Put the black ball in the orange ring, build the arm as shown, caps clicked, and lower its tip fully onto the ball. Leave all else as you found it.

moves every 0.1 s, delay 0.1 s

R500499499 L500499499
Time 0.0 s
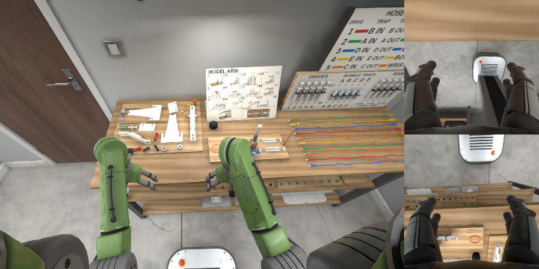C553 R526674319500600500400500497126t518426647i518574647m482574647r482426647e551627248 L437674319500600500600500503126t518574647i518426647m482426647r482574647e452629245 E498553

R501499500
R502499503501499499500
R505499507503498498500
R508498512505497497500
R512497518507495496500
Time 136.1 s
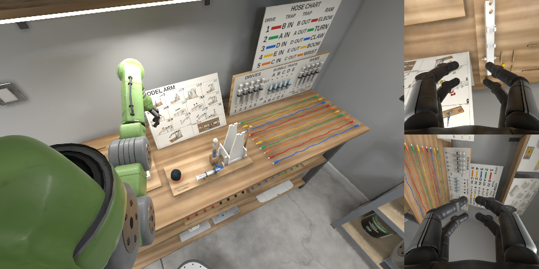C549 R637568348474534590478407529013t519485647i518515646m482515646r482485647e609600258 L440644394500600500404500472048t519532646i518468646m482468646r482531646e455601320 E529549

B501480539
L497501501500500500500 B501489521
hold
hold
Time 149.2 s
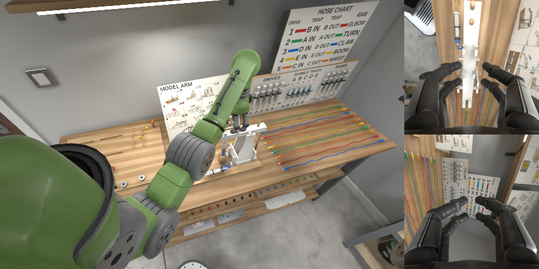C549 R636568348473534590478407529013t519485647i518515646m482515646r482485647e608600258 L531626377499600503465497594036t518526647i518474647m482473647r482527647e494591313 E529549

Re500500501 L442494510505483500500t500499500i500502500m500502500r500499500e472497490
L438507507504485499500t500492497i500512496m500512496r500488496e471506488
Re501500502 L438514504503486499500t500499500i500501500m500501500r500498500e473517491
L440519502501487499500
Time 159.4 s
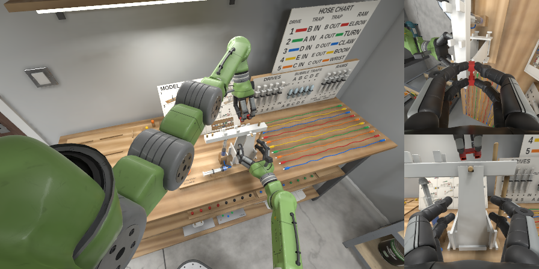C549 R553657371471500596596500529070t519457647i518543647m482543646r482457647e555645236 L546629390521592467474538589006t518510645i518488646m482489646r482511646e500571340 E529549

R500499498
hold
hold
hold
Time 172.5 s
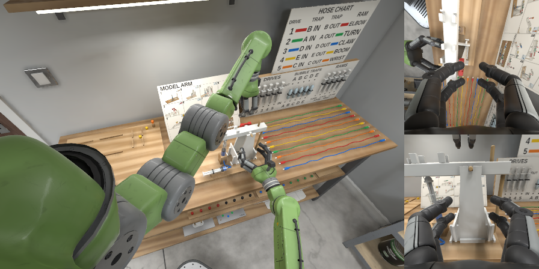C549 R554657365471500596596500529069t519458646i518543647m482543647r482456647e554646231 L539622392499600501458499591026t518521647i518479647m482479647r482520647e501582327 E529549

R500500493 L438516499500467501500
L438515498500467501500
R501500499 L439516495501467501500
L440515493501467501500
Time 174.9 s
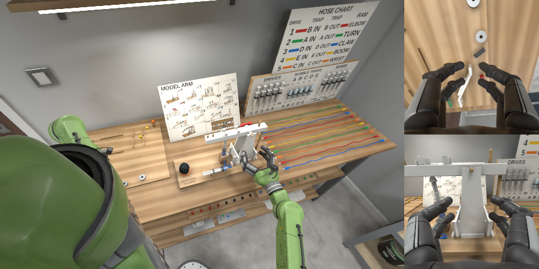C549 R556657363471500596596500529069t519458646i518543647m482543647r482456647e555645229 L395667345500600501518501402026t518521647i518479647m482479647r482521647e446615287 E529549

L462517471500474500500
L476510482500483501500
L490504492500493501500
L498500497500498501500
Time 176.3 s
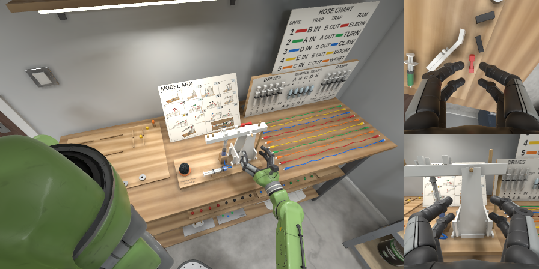C549 R556657363471500596596500529069t519458646i518543647m482543647r482456647e555645229 L379674333500600500555500416026t518521647i518479647m482479647r482521647e439616285 E529549

hold
L501511499
L501522499
L501525498
L500521499
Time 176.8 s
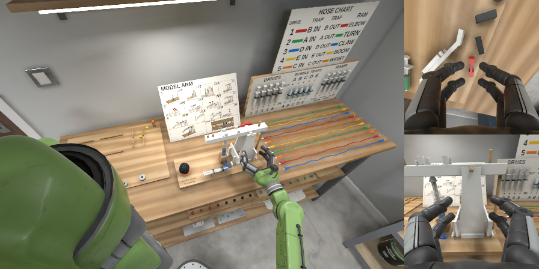C549 R556657363471500596596500529069t519458646i518543647m482543647r482456647e555645229 L379679333500600500555500416026t518521647i518479647m482479647r482521647e439618286 E529549

L500512499
hold
L501499498
hold
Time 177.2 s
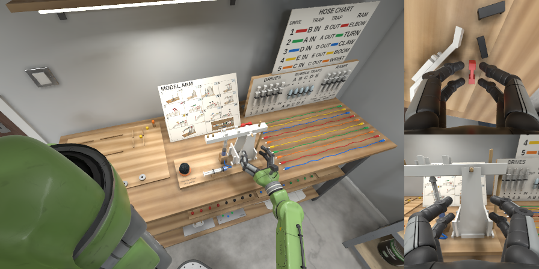C549 R556657363471500596596500529069t519458646i518543647m482543647r482456647e555645229 L379685333500600500555500416026t518521647i518479647m482479647r482521647e440620285 E529549

Lt500497500i500503500m500504500r500497500
Lt500495500i500505500m500506500r500495500
Lt500495500i500505500r500495500
Lt500495500i500505500m500506500r500495500
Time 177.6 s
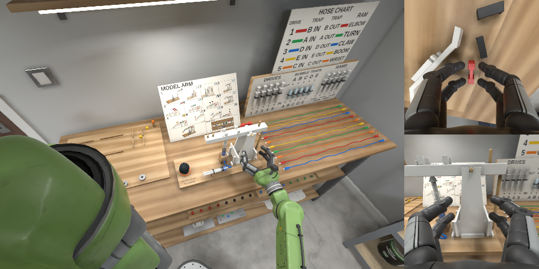C549 R556657363471500596596500529069t519458646i518543647m482543647r482456647e555645229 L379685333500600500555500416022t518518647i518481647m482482647r482519647e440620285 E529549

Lt500495500i500505500m500506500r500495500
Lt500495500i500505500r500495500
Lt500498500i500503500m500502499r500498500
Lt500488494i500518491m500520490r500481491
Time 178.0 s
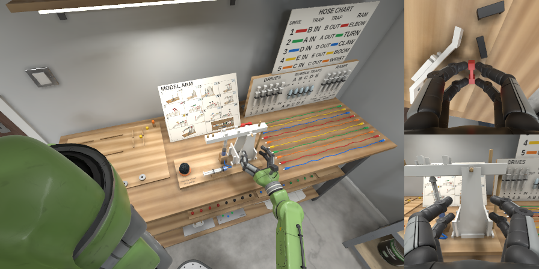C549 R556657363471500596596500529069t519458646i518543647m482543647r482456647e555645229 L379685333500600500555500416011t518513647i518486647m482488647r482514647e440620285 E529549

L500500499t500477487i500533480m500534479r500467480
Lt500475485i500536477m500537476r500464477
Li500534479m500535477r500465478
Li500535478m500537476r500464478
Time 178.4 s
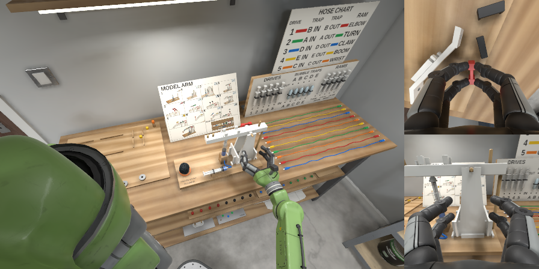C549 R556657363471500596596500529069t519458646i518543647m482543647r482456647e555645229 L379686333500600500555500416006t518511646i518488646m482490646r482512646e440620285 E529549

Lt500475485i500537476m500538474r500463476
L501496499t500474484i500538475m500539473r500462475
R500499501 L500482500500501500500
R499499503 L500466503501504501500
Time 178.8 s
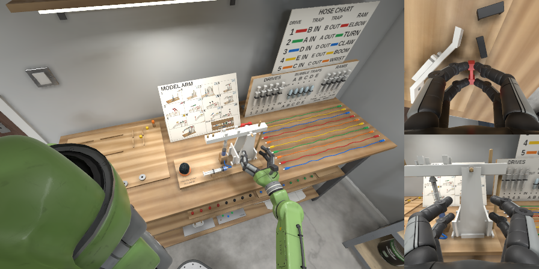C549 R556657363471500596596500529069t519458646i518543647m482543647r482456647e555645229 L379684333500600500555500416006t518510645i518488646m482490646r482512645e440620285 E529549

R499500502 L503457516502513503500
R500500500500500501500 L507455530503523505500
L511455539504529507500
L515456541505531508500
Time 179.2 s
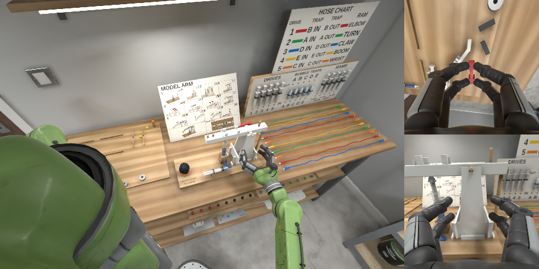C549 R556657364471500596596500529069t519458646i518543647m482543647r482456647e555645230 L380666343494600504532506406000t518506643i518494643m482490646r482512645e440615288 E529549

R500499499 L521457539505532508500t500481488i500529480m500538474r500463475
L526457537504532509500t500482489i500528481m500537475r500464477
L532458534503531509500i500527482m500536476r500465477
L537460531503530509500t500483490i500526483m500535477r500466478
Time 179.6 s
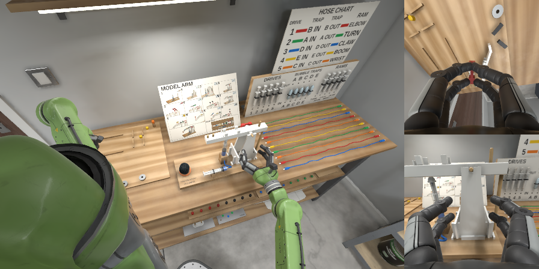C549 R556657364471500596596500529069t519458646i518543647m482543647r482456647e555645230 L390648360485598515484513402000t518505643i518495643m482490646r482512645e443611292 E529549

L541462528503529509500r500466479e513496507
L545464525502528509500t500484490m500535478e514496508
L549466522501526509500i500525484m500534478e516495507
Re500499501 L551468519500525509500e516499510
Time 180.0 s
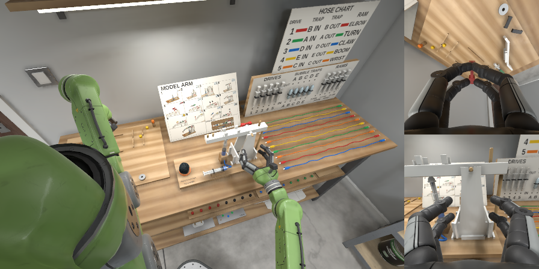C549 R555656364471500596596500529069t519458646i518543647m482543647r482456647e555645230 L408631373480595526442510419000t518505643i518495643m482490646r482512646e449608295 E529549

L554471516500524508500e516499509
L556473515500522508500e518495507
L557476512500521508500e519492506
L558477510499521508500e520493507
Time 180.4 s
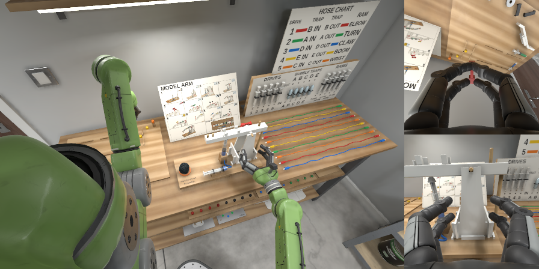C549 R555657364471500596596500529069t519458646i518543647m482543647r482456647e555645230 L432619381478592533417500444000t518505643i518495643m482490646r482512646e457607299 E529549

L559480508499521507500e521493508
L560481507499520507500e522492508
L561483505498519507500
L561485503498519507500
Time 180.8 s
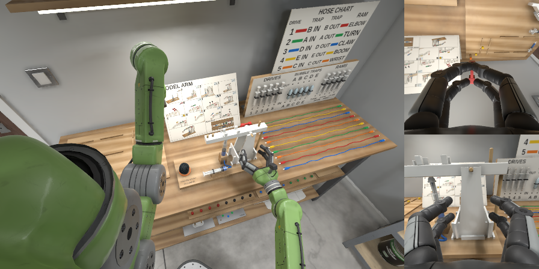C549 R555657364471500596596500529069t519458646i518543647m482543647r482456647e555645230 L458611385478590538405488472000t518505643i518495643m482490646r482512646e466604302 E529549

L562487502498519507500
L562489501498519507500
L562491500498519507500
L563493499497520507500
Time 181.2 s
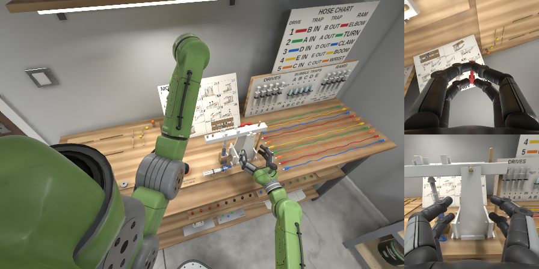C549 R555657364471500596596500529069t519458646i518543647m482543647r482456647e555645230 L485605387478588541403476500000t518505643i518495643m482490646r482512646e477600304 E529549

L563496497497521507500
Re500501501 L563499496497521506500e527489503
L562503494496522506500e525488501
Re500500501 L561506492496523507500e525489499
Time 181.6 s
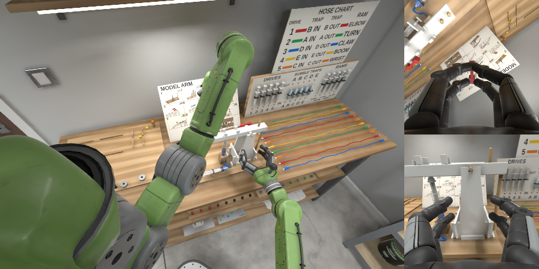C549 R555657364471500596596500529069t519458646i518543647m482543647r482456647e554645229 L513605386482589543411467531000t518505643i518495643m482490646r482512646e489595306 E529549

L560513489496526507500
L557520486495528507500
L550528482495530506500
L543535478495531505500
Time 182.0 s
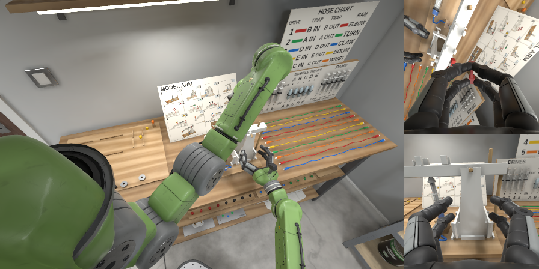C549 R555657364471500596596500529069t519458646i518543647m482543647r482456647e554645229 L538612382488590542435461565000t518505643i518495643m482490646r482512646e500593306 E529549

L531539474495530504500
L520536474496526503500
L510524482498517501500
hold
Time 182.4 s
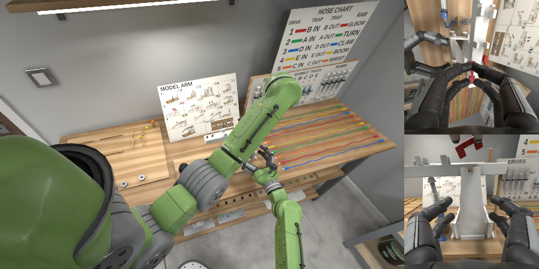C549 R555657364471500596596500529069t519458646i518543647m482543647r482456647e554645230 L551627371498592539469463588000t518505643i518495643m482490646r482512646e502603300 E529549

hold
L500500500500500500500
L500500499t500486491i500523485m500533480r500468481
Lt500492495i500515492m500525487r500476488
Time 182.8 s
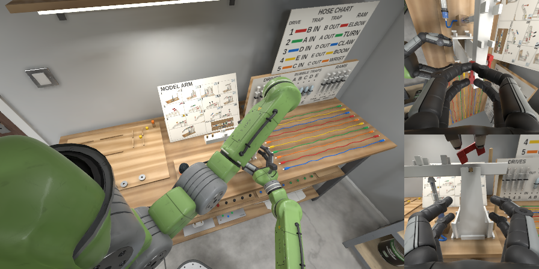C549 R555657364471500596596500529069t519458646i518543647m482543647r482456647e554645230 L552629371500592539472463588000t518505643i518495643m482490646r482512646e502605299 E529549

Lt500499499i500505497m500516493r500485494
Lt500506502i500495502m500506498r500495499
Lt500507502i500492503m500504499r500497499
Li500493502m500504498
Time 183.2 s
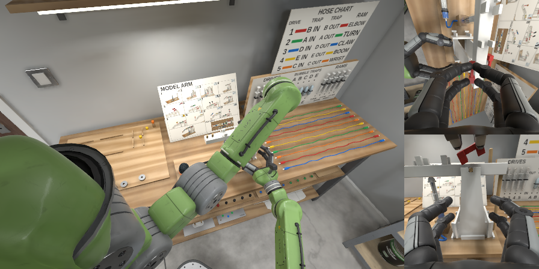C549 R555657364471500596596500529069t519458646i518543647m482543647r482456647e554645230 L552628371500592539472463588000t518509644i518493643m482489646r482514647e502605299 E529549

Lt500493497i500509496m500517492r500482492
Lt500479488i500529482m500534478r500465479
Lt500470480i500540469m500545464r500454465
Lt500477485i500532475m500543467r500456468
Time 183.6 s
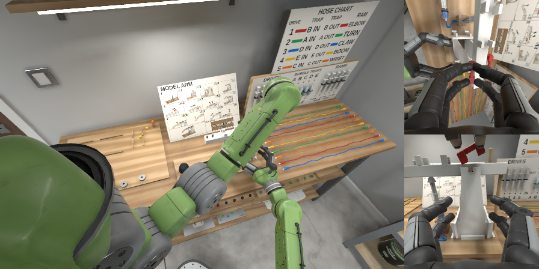C549 R555657364471500596596500529069t519458646i518543647m482543647r482456647e554645230 L552628371500592539472463588000t518506642i518496642m482490646r482512646e502605299 E529549

Lt500484490i500524484m500536476r500463477
Lt500490494i500516491m500529484r500471484
Lt500497498i500507496m500521490r500479490
Lt500503501i500497501m500511496r500489496
Lt500508503i500489504m500504499r500497499
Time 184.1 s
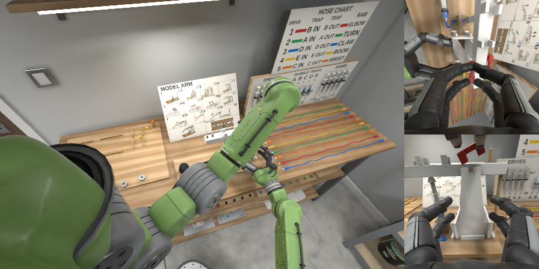C549 R555657364471500596596500529069t519458646i518543647m482543647r482456647e554645230 L552628371500592539472463588000t518507642i518496642m482490646r482513646e502605299 E529549

L498499499
Lt500495497i500507496m500518491r500482491
Lt500478488i500529482m500535477r500464478
Lt500470481i500540470m500545464r500454466
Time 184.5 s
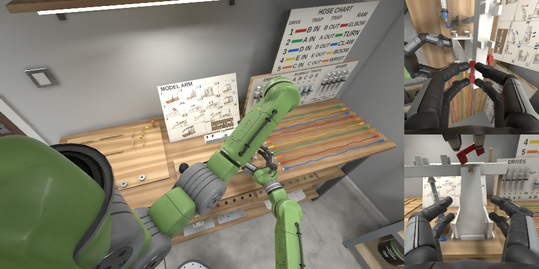C549 R555657364471500596596500529069t519458646i518543647m482543647r482456647e554645230 L552628371500592539472463588000t518509642i518493642m482490646r482513646e501605299 E529549

Lt500478486i500530477m500543467r500456468
Lt500485490i500522485m500537475r500463476
Lt500491494i500514492m500529483r500471484
Lt500498499i500505498m500521490r500480491
Lt500504501i500496502m500512495r500489496
Lt500509503i500488505m500504499r500497499
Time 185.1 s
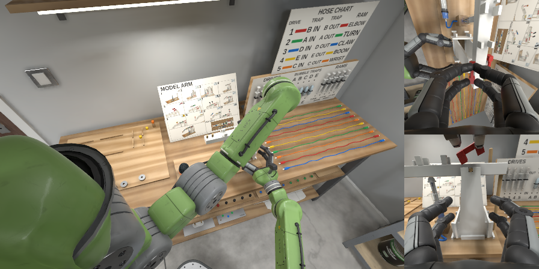C549 R555657364471500596596500529069t519458646i518543647m482543647r482456647e554645230 L552628371500592539472463588000t518508642i518496641m482490646r482513646e501605299 E529549

hold
Lt500494497i500508496m500520490r500480491
Lt500477488i500531480m500536476r500463477
Lt500470481i500540469m500545464r500454465
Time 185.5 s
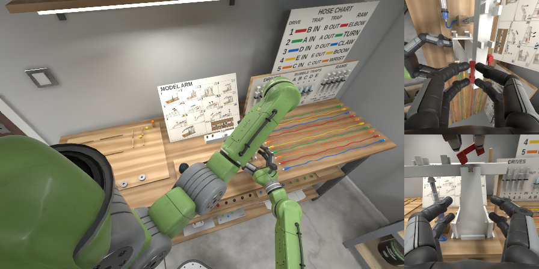C549 R555657364471500596596500529069t519458646i518543647m482543647r482456647e554645230 L552628371500592539472463588001t518510642i518493642m482490646r482513646e501605299 E529549

Lt500480487i500528479m500542468r500457469
Lt501486492i500520487m500535477r500465478
Lt501493497i500512494m500527485r500472486
L499500498t500499500i500503499m500519491r500481492
L500500497501499503500t500506502i500494503m500509496r500491496
